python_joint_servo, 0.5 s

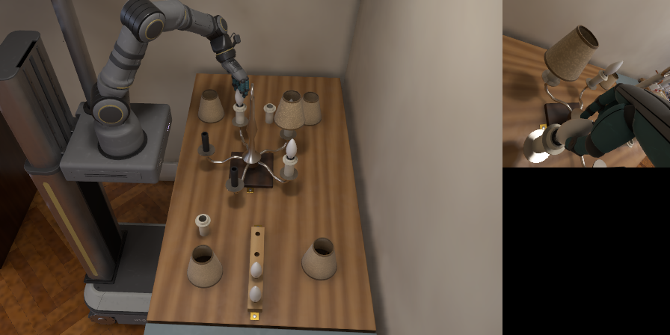R joints -14 24 36 108 125 -71 -53, 409 206 233, 1 0 -100, 65 -76 0, 20, tips 13 16 105, 13 59 106, 6 38 58. Torso joints 590. Base. Camera 481 -927 1165, -2 65 -76, 100 4 1
arm.servo_j([-0.251, 0.420, 0.634, 1.883, 2.187, -1.241, -0.931])
arm.gripper.move(0.020)
arm.move_thumb(0.013, 0.016, 0.105)
arm.move_index(0.013, 0.059, 0.106)
arm.move_middle(0.006, 0.038, 0.058)
torso.move(0.590)
base.move(0.000, 0.000, 0.000)

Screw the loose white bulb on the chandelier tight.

arm.servo_j([-0.250, 0.421, 0.633, 1.885, 2.187, -1.240, -0.930])
arm.gripper.move(0.001)
arm.move_thumb(0.004, 0.031, 0.104)
arm.move_index(0.022, 0.044, 0.103)
